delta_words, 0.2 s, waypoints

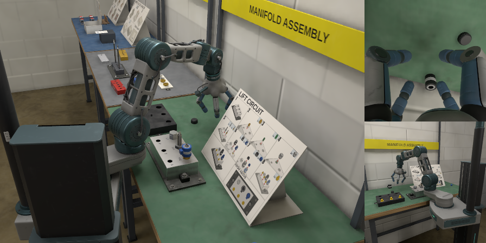R 155 693 1353, 15 97 17, 0 -18 98, 74, tips 0 -46 157, 47 0 157, 0 47 157, -47 0 158. Base. Camera 1701, 0 49 87, 100 -1 0

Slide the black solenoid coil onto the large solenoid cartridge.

R right 35 down 12 away 48 tipaway 2 ccw 3 tipright 3 close 1i500500500m500500500r499500500 B500500500
